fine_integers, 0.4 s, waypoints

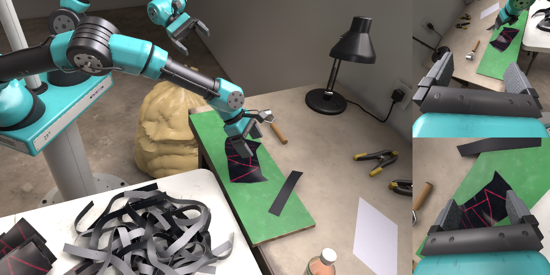R 832 11 112, 60 -2 -80, -4 -100 -1, 84. L 529 259 282, 89 -34 -29, -44 -79 -43, 94. Camera 984 -768 858, -27 68 -68, 92 38 2
83199,1062,11211,29752,-672,9850,8436,52938,25915,28178,-22655,10052,-18315,9400

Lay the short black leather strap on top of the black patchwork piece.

96023,-7328,10957,28035,-1983,12817,8436,52942,25922,28171,-22656,10050,-18312,9400
